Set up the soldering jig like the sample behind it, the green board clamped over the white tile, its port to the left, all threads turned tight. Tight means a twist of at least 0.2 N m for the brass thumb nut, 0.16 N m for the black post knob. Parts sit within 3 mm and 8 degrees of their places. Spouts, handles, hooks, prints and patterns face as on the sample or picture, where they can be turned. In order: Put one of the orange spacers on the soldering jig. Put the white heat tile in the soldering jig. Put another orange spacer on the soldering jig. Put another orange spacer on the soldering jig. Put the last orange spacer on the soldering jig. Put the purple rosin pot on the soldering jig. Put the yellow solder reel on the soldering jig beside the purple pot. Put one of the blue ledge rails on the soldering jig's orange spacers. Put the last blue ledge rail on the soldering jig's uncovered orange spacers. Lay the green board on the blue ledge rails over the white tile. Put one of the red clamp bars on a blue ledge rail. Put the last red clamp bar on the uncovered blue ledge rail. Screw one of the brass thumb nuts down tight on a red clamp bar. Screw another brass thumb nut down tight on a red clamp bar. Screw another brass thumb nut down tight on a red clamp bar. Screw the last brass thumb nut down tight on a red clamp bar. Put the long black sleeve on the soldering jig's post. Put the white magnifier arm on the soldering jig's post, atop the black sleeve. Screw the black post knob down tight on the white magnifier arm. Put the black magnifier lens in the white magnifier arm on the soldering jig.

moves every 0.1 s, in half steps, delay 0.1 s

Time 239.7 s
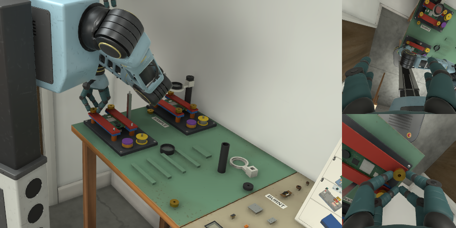C527 R446674597500600500404500527022t519482631i519520631m481506630r481493630e496625539 L442581612500600500586500449112t519566631i519434631m481434631r481566631e367539616

R496500499500472500500t500491500i500510500m500516501r500485501
R492500497500442500500i500508500r500485501
R486498492500406500500t500497500i500502500m500513501r500487501
R484498488500378500500i500497500r500493500
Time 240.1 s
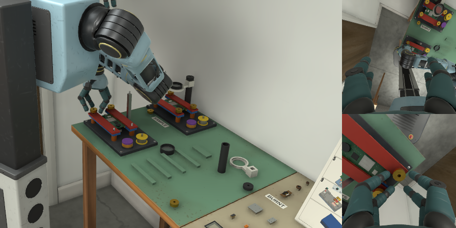C527 R445674597500600500400500510038t519474631i519528631m481519631r481481631e497624540 L442581612500600500586500449112t519566631i519434631m481434631r481566631e367539616

R485498483500360500500
R489498481500352500500
R492498481500350500500
R495498483500348500500
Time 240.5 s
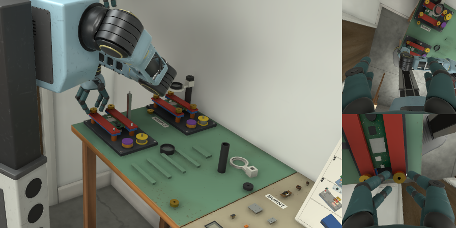C527 R443674595500600500421500439034t519475631i519525631m481524631r481476631e500619544 L442581612500600500586500449112t519566631i519434631m481434631r481566631e367539616

R497498485500348500500
R498498486500348500500
R500498487500348500500
R501498488500348500500
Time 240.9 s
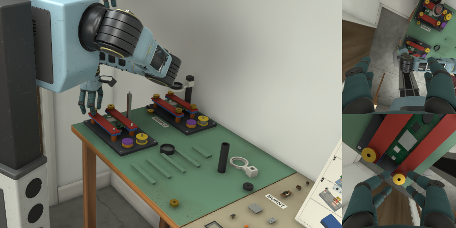C527 R442674593500600500491500400033t519475631i519524631m481524631r481476631e503613547 L442581612500600500586500449112t519566631i519434631m481434631r481566631e367539616

R504498488500350500500
R506498489500350500500
R509498489500350500500
R509500492500348500500e513470510
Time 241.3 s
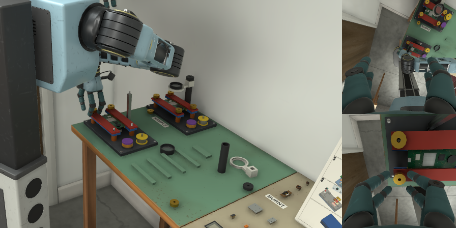C527 R443673591500600500567500426033t519475631i519524631m481524631r481476631e506607550 L442581612500600500586500449112t519566631i519434631m481434631r481566631e367539616

R511500493500348500500
R511500496500348500500
R511498499500348500500
R510498500500348500500
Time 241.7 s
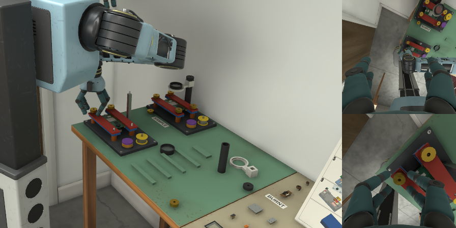C527 R444674590500600500600500500033t519475631i519524631m481524631r481476631e508602551 L442581612500600500586500449112t519566631i519434631m481434631r481566631e367539616

R509498502500348500500
R510498503500348500500
R512498504500348500500
R515500507500348500500
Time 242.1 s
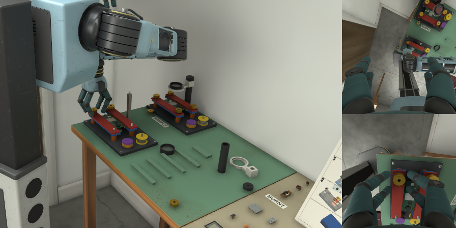C527 R446673591500600500568500574033t519475631i519524631m481524631r481476631e509597553 L442581612500600500586500449112t519566631i519434631m481434631r481566631e367539616

R515500510500348500500
R514498514500352500500t500505500i500495500m500494500r500505500
R509498515500368500500
R504498514500390500500t500505500i500495500m500494500r500505500
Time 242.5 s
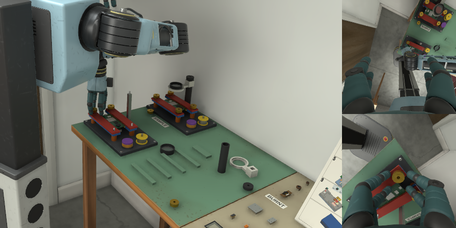C527 R448674593500600500492500600029t519477631i519523631m481522631r481478631e509592555 L442581612500600500586500449112t519566631i519434631m481434631r481566631e367539616

R501500508500426500500t500505500i500495500m500495500r500505500
Rt500503499i500496499m500495498r500504499
Rt500509496i500487495m500486494r500513495
R501498498501502498500t499517493i500476489m500476488r500523489
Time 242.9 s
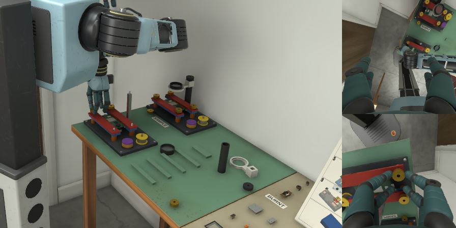C527 R448673595500600500454500589022t519480631i519519631m481516631r481483631e508590556 L442581612500600500586500449112t519566631i519434631m481434631r481566631e367539616

R504498495500530500500t499519491i500472485m500475486r500525486
R506498489500560500500t499521491i500470485m500481489r500520489
R505498484500600500500t500520492m500484491r500517491
R505498478500628500500
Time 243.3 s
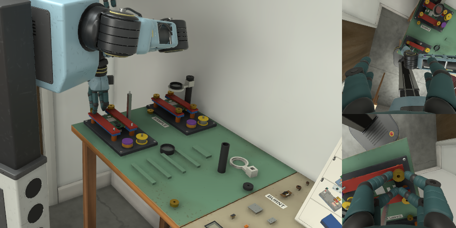C527 R448674594500600500470500595019t518482630i519517630m481504626r481494626e508591555 L442581612500600500586500449112t519566631i519434631m481434631r481566631e367539616

R500498474500648500500i500472486r500516491
R494498472500656500500t500519493m500485492r500515492e511530483
R489498476500658500500t500518493i500473487m500486492r500514492e505536484
R485498478500658500500t500517493i500474488m500487493r500514493
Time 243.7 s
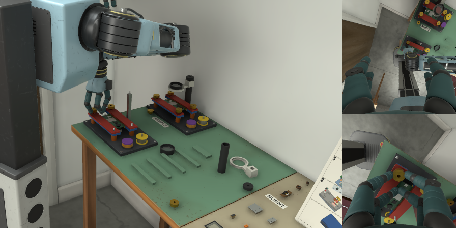C527 R448674590500600500546500589019t519482630i519517630m481504626r481494627e510594553 L442581612500600500586500449112t519566631i519434631m481434631r481566631e367539616

R481498482500658500500t500516494i500475489m500488494r500512494
R477498487500658500500t500515494i500476489m500489494r500511494
R473500492500660500500t500514495i500477490m500490495r500510495
R474500497500660500500i500478490m500491495
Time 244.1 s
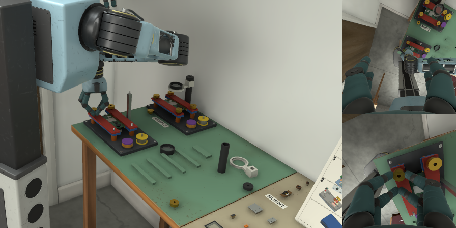C527 R445674588500600500597500523019t518483630i519518631m481505626r481494627e510599551 L442581612500600500586500449112t519566631i519434631m481434631r481566631e367539616

R473498502500660500500t500513496i499478491m500491496r500509496
R477498507500658500500i499479491
R477498513502658501500i499479491m500492496
R482500516503658500500t500511496i499480492m500493497r500507497
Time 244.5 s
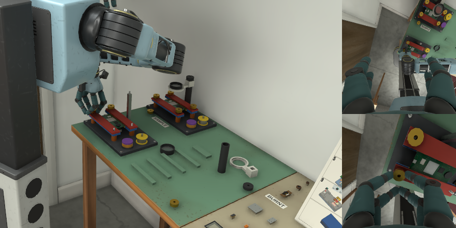C527 R442674589500600499580500440019t518483631i519518631m481505627r481493627e507605550 L442581612500600500586500449112t519566631i519434631m481434631r481566631e367539616

R485500519501658498500t500510497i499482493m500495498r500506498e471542488
R491500521500660500500t501509497i499484494m500497498r500504498
R497500523500660500500t501508498i499485495m500498499r500503499
R501500524500660500500t500507497i499486495m500499499r500502499
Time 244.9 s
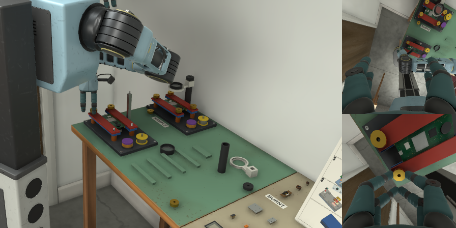C527 R440674592500600500506500400020t519482631i519518631m481505627r481493628e502612549 L442581612500600500586500449112t519566631i519434631m481434631r481566631e367539616

R508500522500658500500t500507498i499487496m500499500r500501500
R512500520503658500500t500506498i499488496m500499500r500500499
R518500516501658498500t500507498i499487495r500501499
R520500510501658498500i499486495m500498499
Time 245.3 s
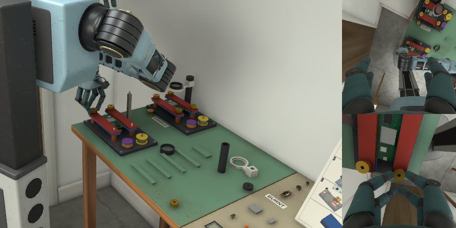C527 R441674596500600500428500430020t519482631i519518631m481506628r481492628e499617546 L442581612500600500586500449112t519566631i519434631m481434631r481566631e367539616

R523500506500660500500i499486495r500502499
R524500501500656500500t500508497i499486495m500497499r500503499e482540465
R522500497500640500500t500509497i499486495
R518500496501616498500i499486495m500497499
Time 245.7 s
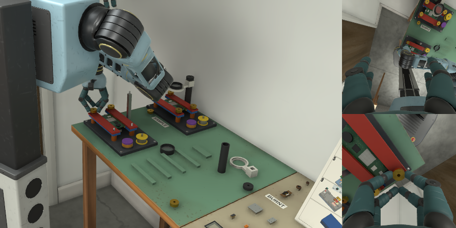C527 R445674597500600499400500509020t519482631i519518631m481506627r481492628e497622542 L442581612500600500586500449112t519566631i519434631m481434631r481566631e367539616

R511500496501578498500i499486495
Ri499486494
Ri499486495
Ri498486495
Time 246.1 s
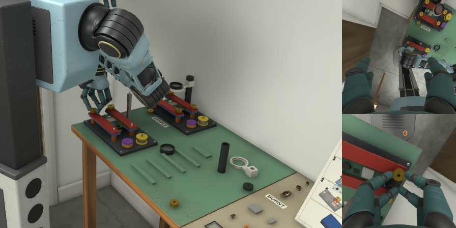C527 R447674596500600500413500549020t519482631i519517631m481506627r481492628e495627538 L442581612500600500586500449112t519566631i519434631m481434631r481566631e367539616

Ri498486495
Ri498486495
Rt500507498i499490496m500498499
Rt500502500i500496499m500499500r500501500
Rt500499500i500501500m500501500r500499500
Rt500497500i500503500m500503500r500497500
R500500500500494500500t500495500i500505500m500505500r500495500
R496500499500470500500t500494500i500507500m500513502r500489502
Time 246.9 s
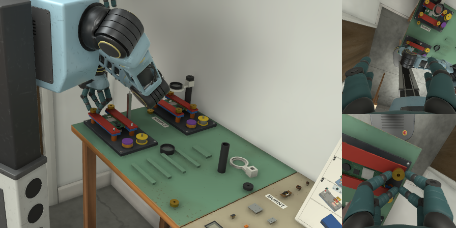C527 R447674597500600500413500550023t519479631i519519631m481507628r481491628e495627538 L442581612500600500586500449112t519566631i519434631m481434631r481566631e367539616

R491498498500438500500t500496500i500504501m500514503r500488503
R485498493502402501500t500499500m500512503r500490503
R483498489502372501500t500501500m500508502r500493502
R484498485500354500500
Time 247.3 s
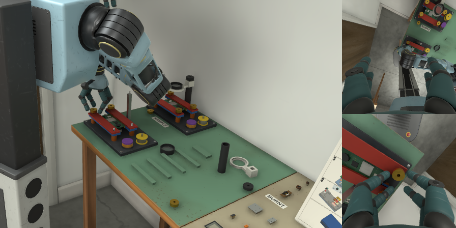C527 R445674597500600500403500526034t519474631i519524631m481519630r481480630e496625540 L442581612500600500586500449112t519566631i519434631m481434631r481566631e367539616

R488498483500346500500i500500499
R490500484500344500500m500502500
R493500487500344500500r500499500
R494498488500344500500
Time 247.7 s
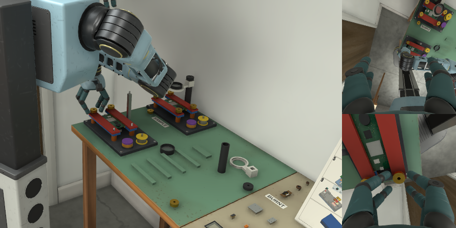C527 R443674595500600500415500448033t519475631i519524631m481523631r481477631e500619543 L442581612500600500586500449112t519566631i519434631m481434631r481566631e367539616

R497498488500344500500
R498498486500342500500
R498498486500342500500
R501498486500342500500
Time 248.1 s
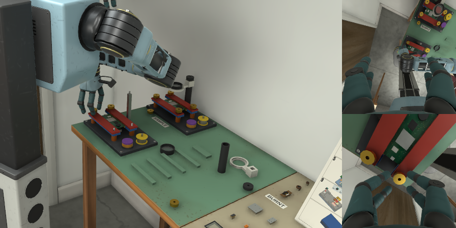C527 R442674593500600500484500401033t519475631i519524631m481524631r481476631e503613547 L442581612500600500586500449112t519566631i519434631m481434631r481566631e367539616

R504498488500342500500
R509500489500342500500e516468512
R510498490500342500500
R512498491500344500500
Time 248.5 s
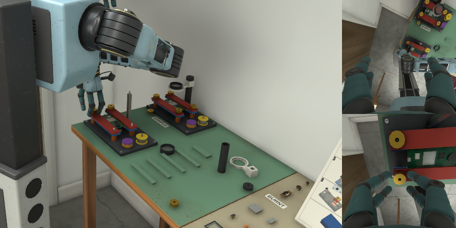C527 R443674591500600500565500424033t519475631i519524631m481524631r481476631e506607550 L442581612500600500586500449112t519566631i519434631m481434631r481566631e367539616

R511498493500344500500
R511500496500344500500
R511500499500342500500
R510500503500342500500
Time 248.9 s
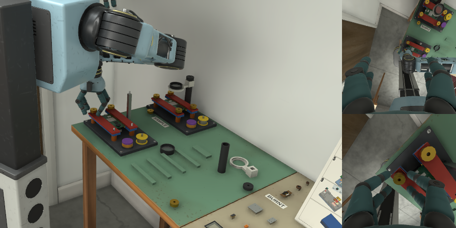C527 R444674590500600500600500499033t519475631i519524631m481524631r481476631e508602551 L442581612500600500586500449112t519566631i519434631m481434631r481566631e367539616

R510498503500342500500
R512498504500342500500
R515498507500342500500
R517498511500342500500
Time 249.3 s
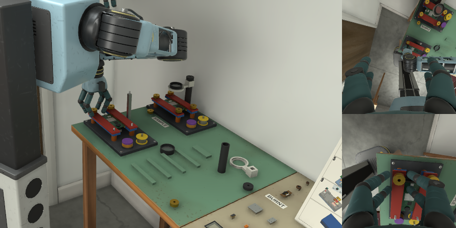C527 R446674591500600500566500575033t519475631i519524631m481524631r481476631e509596553 L442581612500600500586500449112t519566631i519434631m481434631r481566631e367539616

R517498514500346500500t500506500i500496500m500495500r500505500
R512500514500362500500
R504498514500384500500t500506500r500505500
R501498508500424500500t500501500i500496501m500495500r500505500
